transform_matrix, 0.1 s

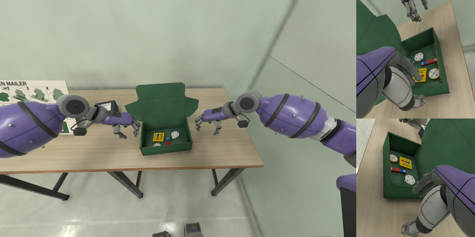R 408 -192 127, -2 2 -100, 53 85 1, 64, tips 15 7 125, 24 86 126, 6 86 125, -10 40 66. L 415 157 147, -1 -2 -100, -34 94 -1, 28, tips 15 -25 124, 24 -68 126, 7 -68 125, -10 -40 66. Base. Camera 86 -11 571, 68 -9 -73, -14 -99 0
right matrix: -0.851 0.525 -0.018 0.408 0.525 0.851 0.020 -0.192 0.026 0.008 -1.000 0.127; gripper: 0.064; thumb: 0.015 0.007 0.125; index: 0.024 0.086 0.126; middle: 0.006 0.086 0.125; ring: -0.010 0.040 0.066
left matrix: -0.940 -0.340 -0.014 0.415 -0.340 0.940 -0.016 0.157 0.019 -0.011 -1.000 0.147; gripper: 0.028; thumb: 0.015 -0.025 0.124; index: 0.024 -0.068 0.126; middle: 0.007 -0.068 0.125; ring: -0.010 -0.040 0.066
base: 0.000 0.000 0.000

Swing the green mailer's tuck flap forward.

right matrix: -0.769 0.626 -0.129 0.426 0.597 0.775 0.207 -0.186 0.229 0.082 -0.970 0.163; gripper: 0.050; thumb: 0.015 0.016 0.125; index: 0.024 0.078 0.126; middle: 0.006 0.076 0.125
left matrix: -0.866 -0.480 -0.140 0.433 -0.451 0.871 -0.196 0.160 0.216 -0.107 -0.971 0.180; gripper: 0.036; thumb: 0.015 -0.022 0.124; index: 0.024 -0.072 0.125; middle: 0.007 -0.072 0.125; ring: -0.010 -0.040 0.065
